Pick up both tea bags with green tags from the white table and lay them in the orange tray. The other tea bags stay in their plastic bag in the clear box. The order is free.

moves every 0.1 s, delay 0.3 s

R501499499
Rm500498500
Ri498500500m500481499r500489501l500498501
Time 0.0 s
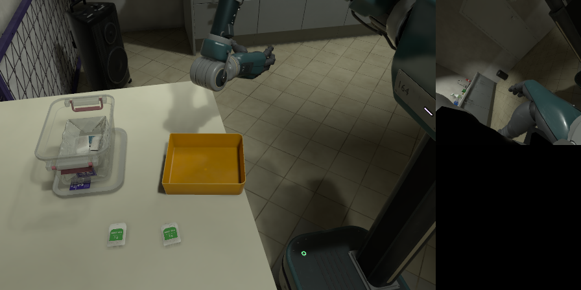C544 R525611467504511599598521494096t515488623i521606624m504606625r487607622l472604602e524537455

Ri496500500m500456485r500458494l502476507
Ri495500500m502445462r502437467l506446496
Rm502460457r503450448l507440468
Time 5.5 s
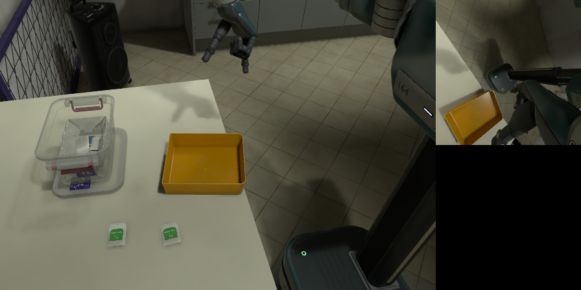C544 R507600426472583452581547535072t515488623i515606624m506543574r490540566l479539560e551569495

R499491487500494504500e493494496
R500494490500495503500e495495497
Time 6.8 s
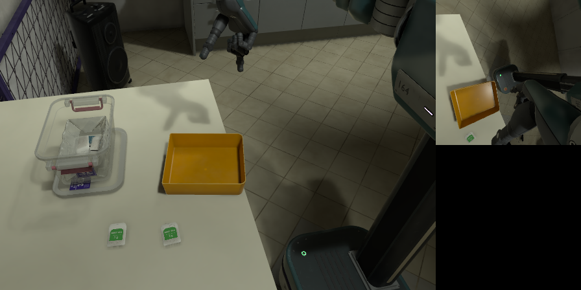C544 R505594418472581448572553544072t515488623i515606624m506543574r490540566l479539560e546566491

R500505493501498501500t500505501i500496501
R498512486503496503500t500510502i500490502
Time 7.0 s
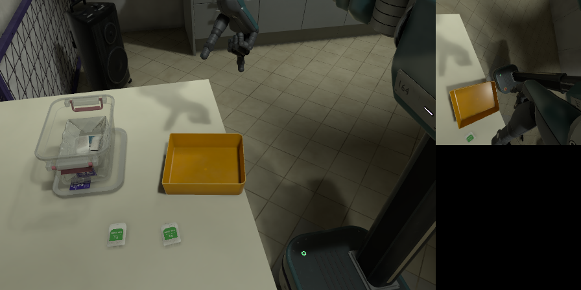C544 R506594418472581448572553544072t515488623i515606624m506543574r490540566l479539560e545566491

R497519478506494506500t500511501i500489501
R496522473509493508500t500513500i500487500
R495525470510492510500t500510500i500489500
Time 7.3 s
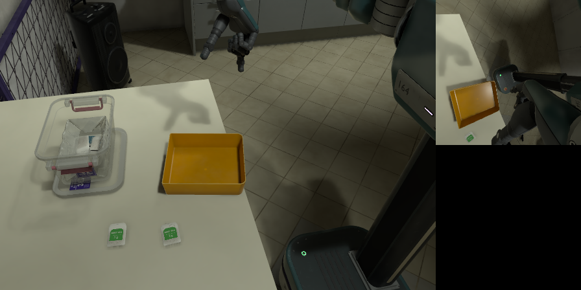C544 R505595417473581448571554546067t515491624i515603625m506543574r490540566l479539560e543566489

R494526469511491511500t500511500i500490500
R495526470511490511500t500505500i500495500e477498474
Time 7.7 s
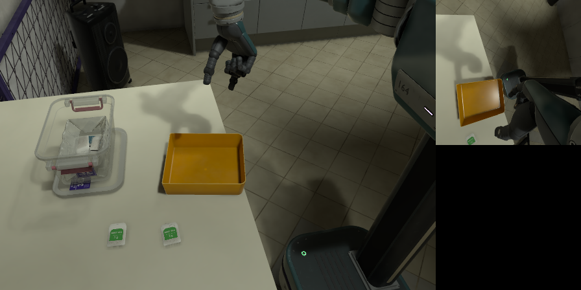C544 R503604408469583454561555557046t515504625i515588625m506543574r490540566l479539560e536568483

R496523474512490511500t500509499i500489499m500500499r500500499l500500499e479494469
R496522475511490511500t500501500i500499500m500501500r499500500l501500500e481495467
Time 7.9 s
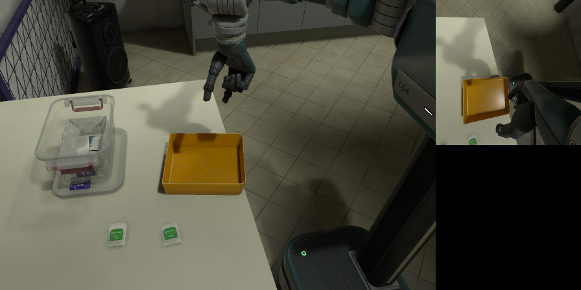C544 R502609402466584458553554566039t515510625i516583625m506543574r490540566l479539560e531569477

R496522474511490511500t500506500i500495500m501500500r500500499e481495465
R496522475512490511500t500498500i500505500m500500501r500500501e483492462
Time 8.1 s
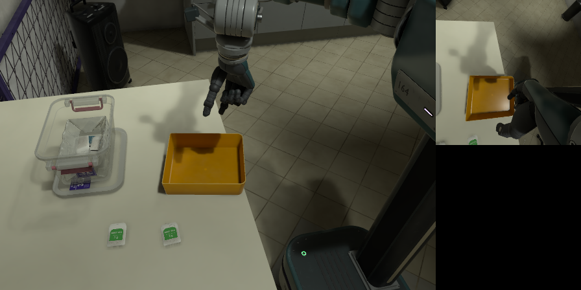C544 R500614397463585463543552574038t515510625i516582625m506543574r490540566l479539560e527567471

R496522475512490512500e484495461
R495522475512489512500e486494458
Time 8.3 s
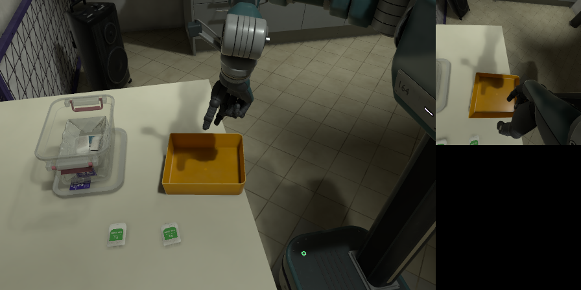C544 R499619392459585467534548581031t515514624i515576625m506544574r490540566l479539559e523566464

R495521475511489511500e488494456
R495523475511490511500e490500456
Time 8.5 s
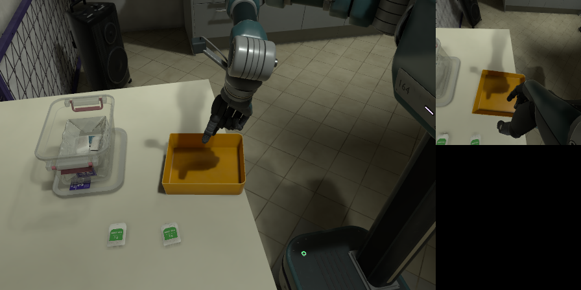C544 R498624387455584470525544586031t515515624i515577625m506544574r490540566l479539560e519564456

R495524475512490511500
R495525474512490511500
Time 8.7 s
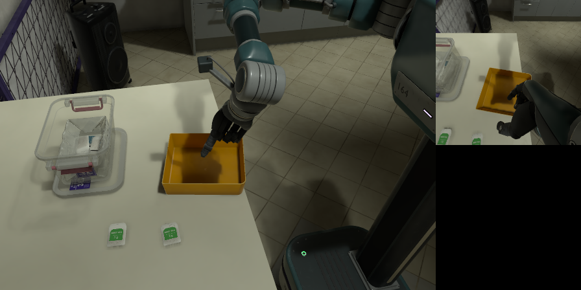C544 R496628382450582474514538591035t515513624i515581625m506544575r490540566l479539560e516563448

R494525473511490511500
R494526473511490510500
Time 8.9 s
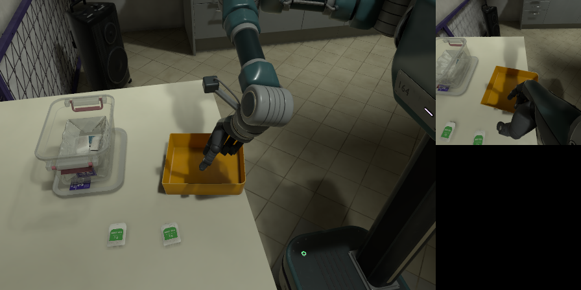C544 R495633377445580476505532595035t515512624i515581625m506544575r490540566l479539560e514563439

R493527473511490510500
R492525476509492509500
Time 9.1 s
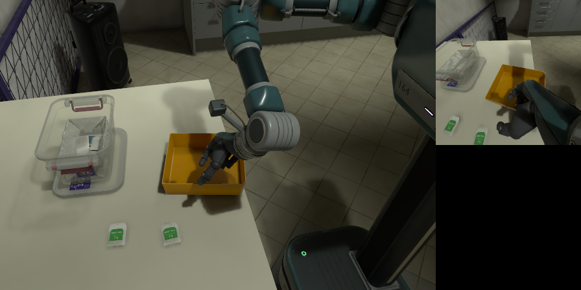C544 R493638372441578479496523597035t515512624i515581625m506544575r490540566l479539560e512565429

R492522479507493508500e506523472
R492517485505495505500
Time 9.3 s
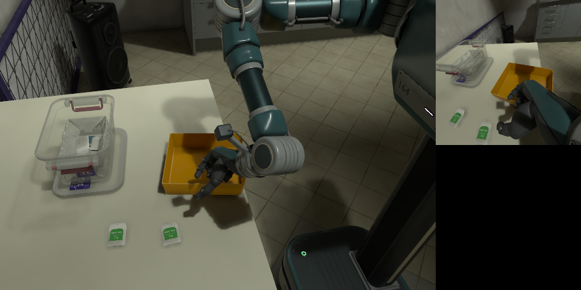C544 R491645366436575481486513598035t515512624i515581625m506544575r490540566l479539560e513571416

R494513490504496503500
R496507495502498502500
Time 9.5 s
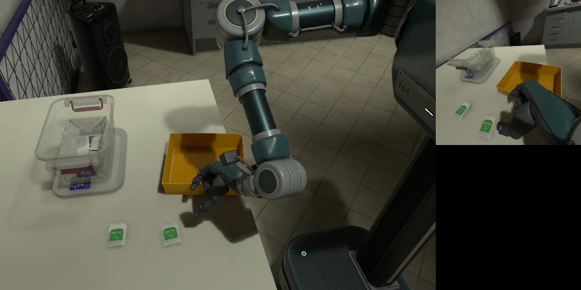C544 R489650361432571482480506598035t515512624i515581625m506544575r490540566l479539560e514575409

hold
hold
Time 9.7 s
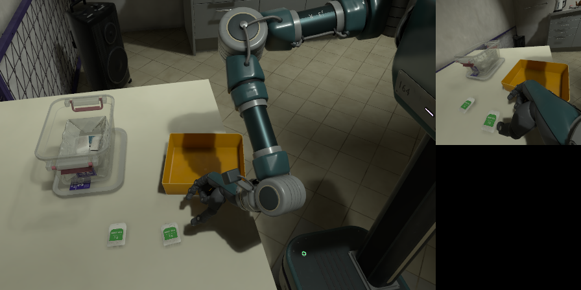C544 R487653358431570482477502597035t515512624i515581625m506544575r490540566l479539560e515577407

hold
R501499499
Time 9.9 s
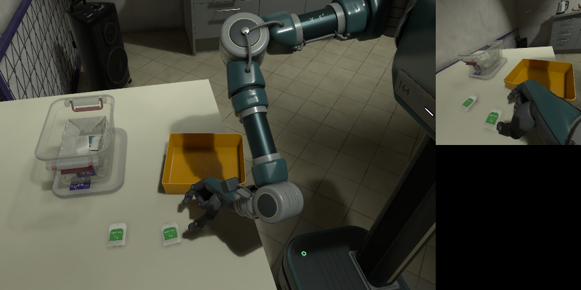C544 R486654358430570482475500597035t515512624i515581625m506544575r490540566l479539560e515578406

R500500498t500504500i500497500
R494505496t500506500i500495500
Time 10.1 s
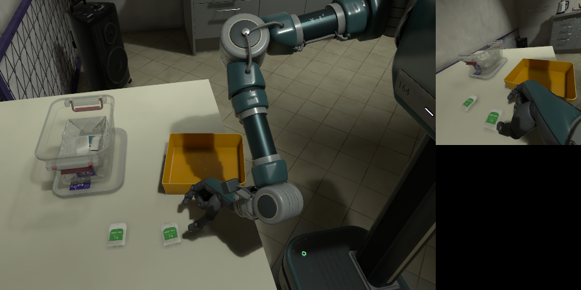C544 R486654358430569482475500597035t515512624i515581625m506544575r490540566l479539560e515578406

R487511493i500495500
R480515489t500504500i500495500
R478517488t500503500i500496500
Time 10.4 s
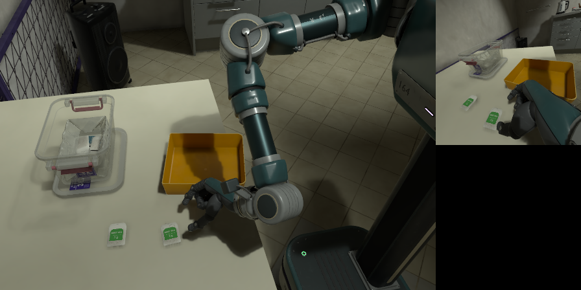C544 R486655357430569482475500597033t515514624i515580625m506544575r490540566l479539560e515578406

R481517490t500503500i500496500e506520492
R488517493t499504500i499496500e506524498
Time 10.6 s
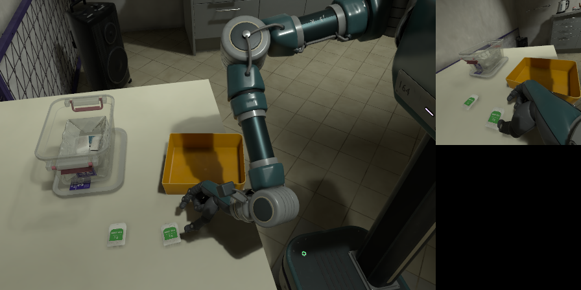C544 R484656356430569482475500597028t515517624i515577625m506544575r490540566l479539560e515579405

R493514497t499504500i499496500
R497510499t500504500i500496500
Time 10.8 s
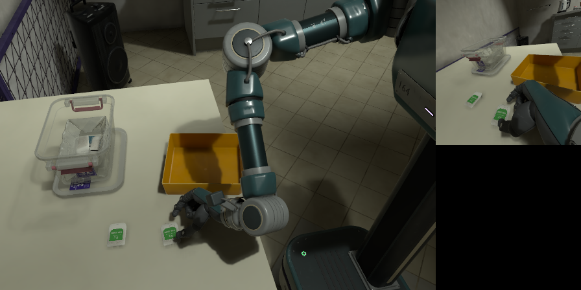C544 R479660354430569482476500597025t515519624i516574625m506544575r490540566l479539560e516582402

R500507499t499504500i500496500
Rt499504500
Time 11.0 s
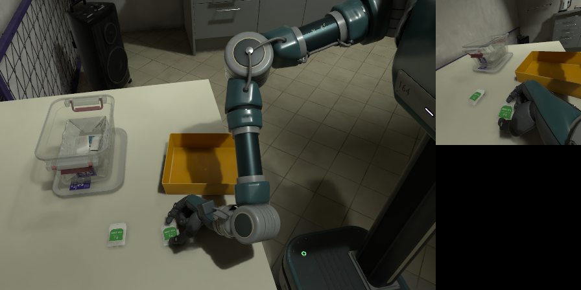C544 R475664352430570482476500597021t515522624i515572625m506544575r490540566l479539560e518588402

R500506499t498505500i499496500
Rt498505500i499496500
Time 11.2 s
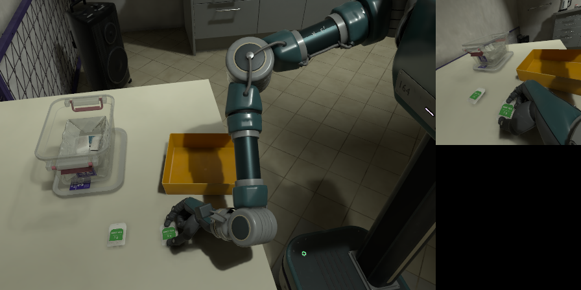C544 R475665352430569482476500597019t517523625i516570625m506543575r490540566l479539560e518588401

Rt498506500i499496500
Rt497506500i499496500
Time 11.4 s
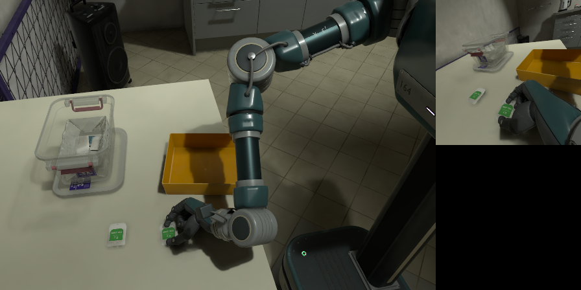C544 R475665352430569482476500597018t517524625i516570625m506543575r490540566l479539560e518588401

Rt497506499i499495500
R501505499t497506499i499495500
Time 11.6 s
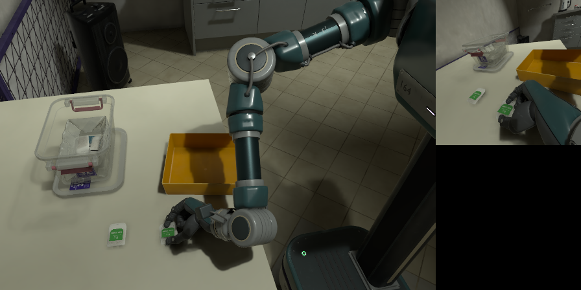C544 R475665352430569483476500597015t517526625i516569625m506543575r490540566l479539560e518588401

R501504498t498506499i500494499
Ri500493500
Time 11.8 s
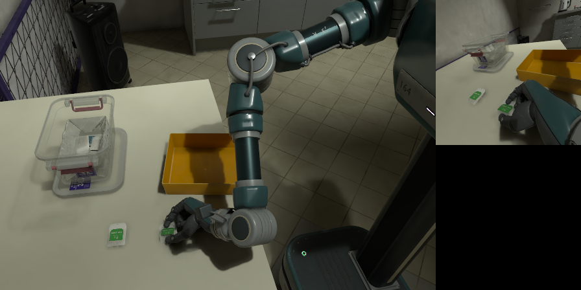C544 R475665352429569483476500597011t518529625i516568626m506543575r490540566l479539560e518588401

Rt498504500i500493500
R502503499t498504500i500493500
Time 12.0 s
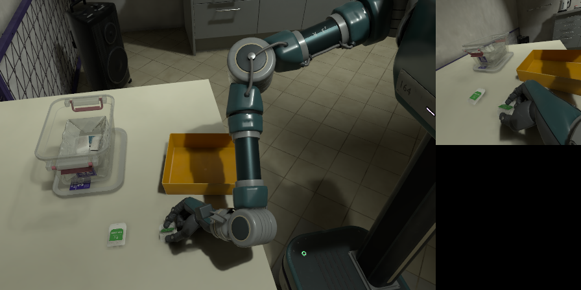C544 R475665352429569483476499597009t517532625i516567626m506543575r490540566l479539560e518588401

R502502499t498504500i500491499
Rt498505500i500490499
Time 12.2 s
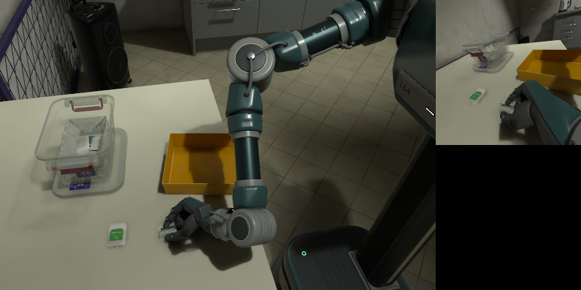C544 R474665352430569483476500597005t517534624i516565626m506544575r490540566l479539560e518588401

Rt498506500i500490499
R502502499t499507499i501490498
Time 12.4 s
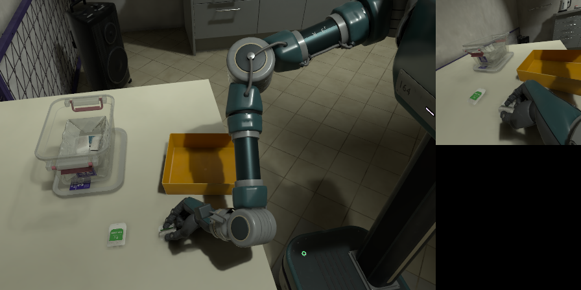C544 R474665352430569483476500597002t517536625i516562627m506544575r490540566l479539560e518588401

Rt499508499i501494498
Rt499509497i502489497m500500499r500500499l500500499
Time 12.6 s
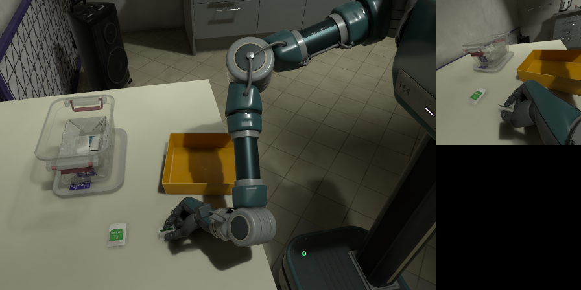C544 R474665352430569482476500597000t516537625i516560627m506544575r490540566l479539560e518588401

Rt499514495i502485495m500500497r500500497l500500498
R501501499t499516494i502483494l500500497
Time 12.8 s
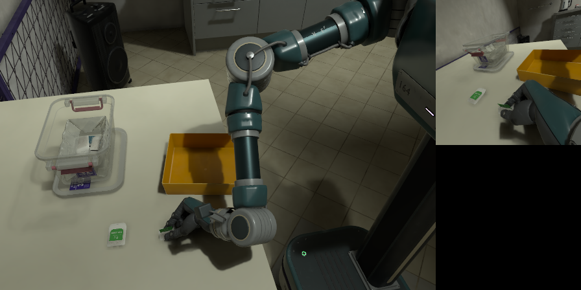C544 R475665352430569482475500597000t517538626i516557627m506544575r490540566l479539560e518588402

R501498499t499515495i502484495m500500497r500500497
R502494500t499514495m500500497r500500497l501500497
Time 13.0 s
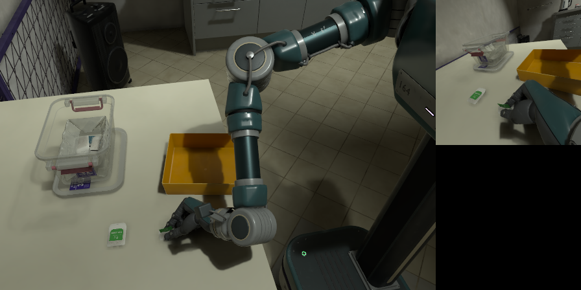C544 R475665352430569482475500597000t517538626i516556627m506544573r490540565l479539559e518588402

R502487501t500513496i503485495m500500497r500500497
R502478503500501500500t500511497i502488497m500500497r500500497l501501498
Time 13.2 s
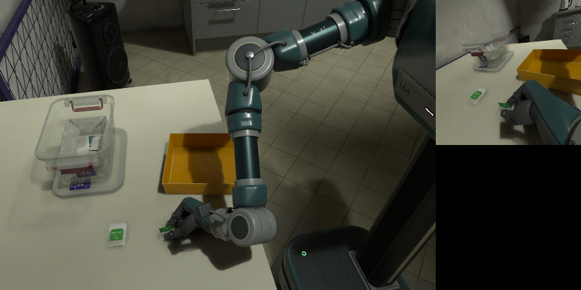C544 R474665352430569482475500597000t517538626i516556627m506544572r490540564l479539557e518588402

R502472506t500510497i502491497m500500497r500501498l500501498
R502470509500502501500i501491497
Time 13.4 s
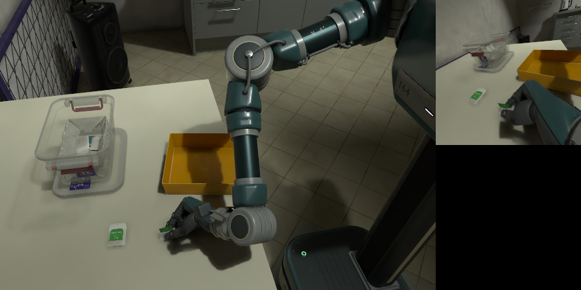C544 R475663352430569482475500597000t516538626i516555627m506544570r490540562l479539556e518587402

R502474511r500502500
R502483508m500500501l500500501
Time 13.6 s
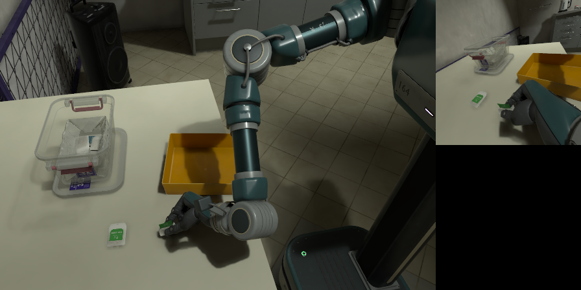C544 R475657353430570482476501597000t516537626i517554626m506544567r490540560l479540554e516583404

hold
hold
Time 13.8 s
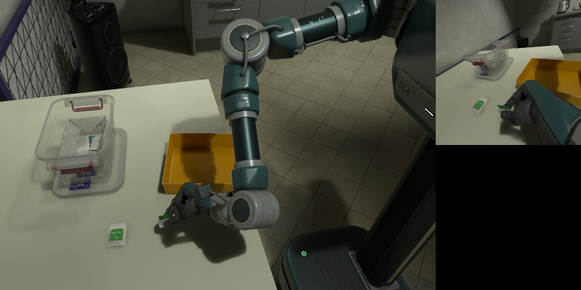C544 R475653355430569483477500597000t515536626i517553626m506544567r490540560l479540554e515581406

hold
R501499499
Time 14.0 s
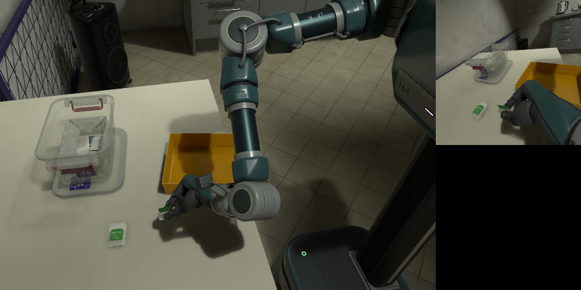C544 R475650356430569483477500597000t515536626i517553626m506544567r490542560l479540554e514578408

hold
R500499500
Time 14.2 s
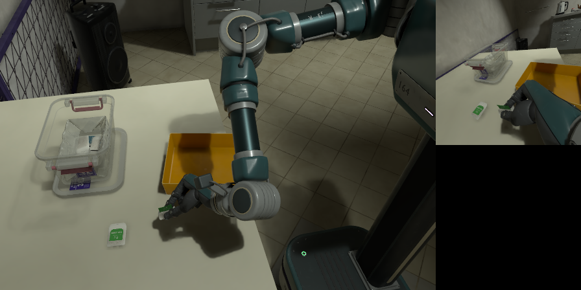C544 R475650356430569483477500597000t515536626i517553626m506544568r490542560l479540554e514578408

hold
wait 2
R502491507500501500500
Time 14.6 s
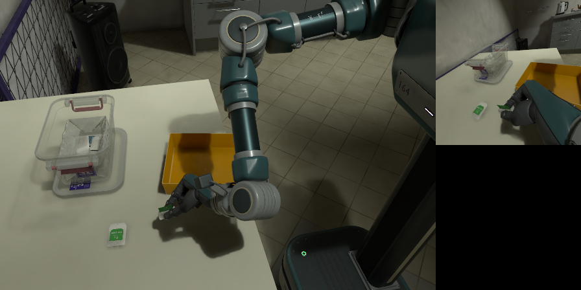C544 R475650356430569483477500597000t515536626i517553626m506544568r490542560l479540554e514577408

R503482515500502500500
R503474526500503500500
R504474535500503500500
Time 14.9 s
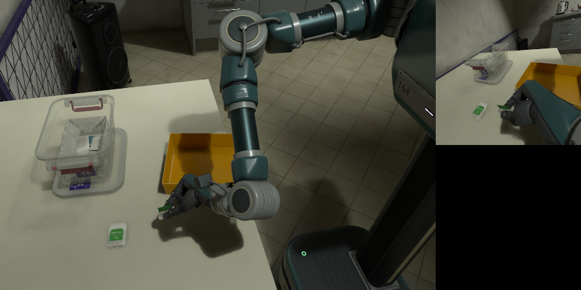C544 R475650356430569483477500597000t515536626i517553626m506544568r490542560l479540554e514577408

R504479543500503500500
R505486547500503501500
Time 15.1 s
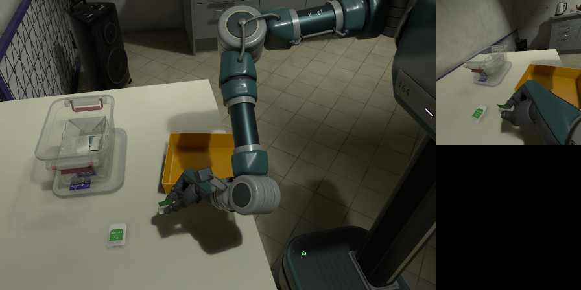C544 R475645360429569484479500598000t515536626i517553626m506544568r490542560l479540554e513573414

R505499549501504501500
R505512547
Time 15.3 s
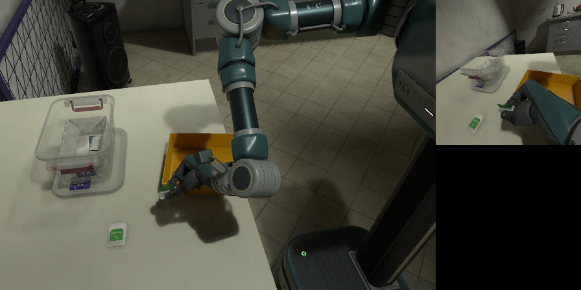C544 R476640368429569486481501598000t515536626i517553626m506544568r490542560l479540554e512569422

R505527540500503500500
R504537531500503500500
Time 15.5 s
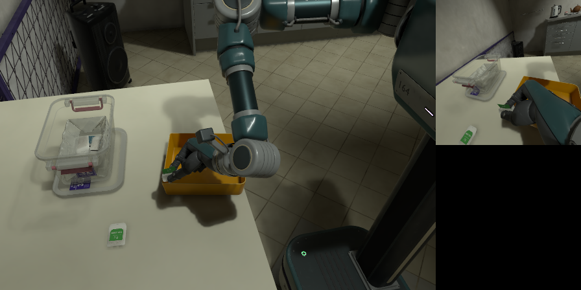C544 R477637378428569487483501598000t515536626i517553626m506544568r490542560l479540554e512567430

R503540520500503500500
R502538511
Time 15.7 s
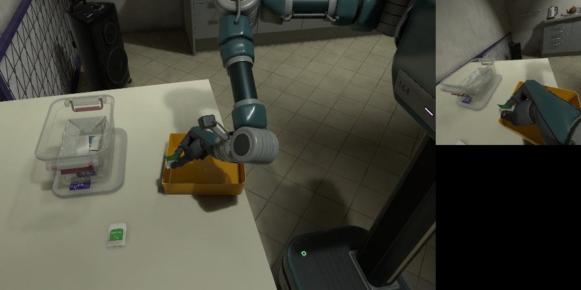C544 R477640386428568489485500599000t515536626i517553626m506544568r490542560l479540554e513568434

R502531505
R502525502
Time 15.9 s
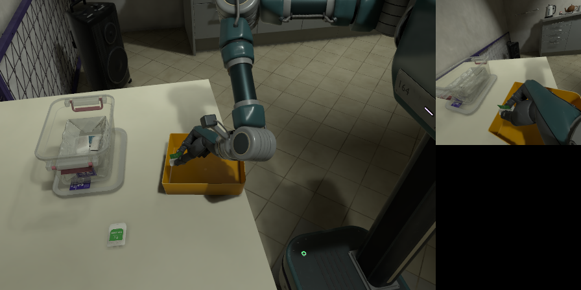C544 R478647393428569490487501599000t515536626i517553626m506544568r490542560l479540554e514572438

R501516501
R501511500
